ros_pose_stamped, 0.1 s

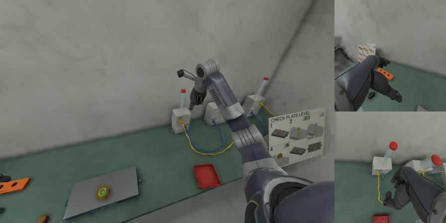R 570 -297 290, -18 27 -95, 81 -50 -29, 17, tips 17 24 107, 17 69 107, 7 43 74, -10 40 66, -22 39 60. L 441 421 314, 47 -12 -87, -62 -75 -23, 96, tips 15 12 123, 21 -106 124, 4 -106 125, -13 -107 122, -28 -104 102. Base. Camera 117 -25 664, 76 -24 -61, -30 -95 0
right_pose: {position: {x: 0.5703, y: -0.2973, z: 0.2903}, orientation: {x: -0.867, y: -0.471, z: 0.014, w: 0.162}}
right_gripper: {position: 0.0168}
right_thumb: {thumb_x: 0.0165, thumb_y: 0.0243, thumb_z: 0.1066}
right_index: {index_x: 0.0170, index_y: 0.0691, index_z: 0.1072}
right_middle: {middle_x: 0.0066, middle_y: 0.0432, middle_z: 0.0740}
right_ring: {ring_x: -0.0102, ring_y: 0.0402, ring_z: 0.0657}
right_little: {little_x: -0.0217, little_y: 0.0389, little_z: 0.0596}
left_pose: {position: {x: 0.4407, y: 0.4205, z: 0.3136}, orientation: {x: -0.901, y: 0.354, z: -0.251, w: 0.030}}
left_gripper: {position: 0.0960}
left_thumb: {thumb_x: 0.0150, thumb_y: 0.0120, thumb_z: 0.1231}
left_index: {index_x: 0.0211, index_y: -0.1057, index_z: 0.1242}
left_middle: {middle_x: 0.0040, middle_y: -0.1062, middle_z: 0.1253}
left_ring: {ring_x: -0.0125, ring_y: -0.1069, ring_z: 0.1215}
left_little: {little_x: -0.0281, little_y: -0.1044, little_z: 0.1022}
base: {forward: 0.0000, left: 0.0000, turn_left: 0.000}

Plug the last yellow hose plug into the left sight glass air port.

right_pose: {position: {x: 0.5636, y: -0.2986, z: 0.3048}, orientation: {x: -0.829, y: -0.530, z: 0.049, w: 0.170}}
right_gripper: {position: 0.0173}
right_thumb: {thumb_x: 0.0164, thumb_y: 0.0236, thumb_z: 0.1068}
right_index: {index_x: 0.0169, index_y: 0.0690, index_z: 0.1072}
right_middle: {middle_x: 0.0066, middle_y: 0.0436, middle_z: 0.0735}
right_ring: {ring_x: -0.0103, ring_y: 0.0402, ring_z: 0.0651}
right_little: {little_x: -0.0214, little_y: 0.0388, little_z: 0.0596}
left_pose: {position: {x: 0.4405, y: 0.4206, z: 0.3135}, orientation: {x: -0.901, y: 0.354, z: -0.250, w: 0.030}}
left_thumb: {thumb_x: 0.0150, thumb_y: 0.0119, thumb_z: 0.1231}
left_index: {index_x: 0.0211, index_y: -0.1056, index_z: 0.1242}
base: {forward: 0.0002, left: 0.0000, turn_left: 0.001}
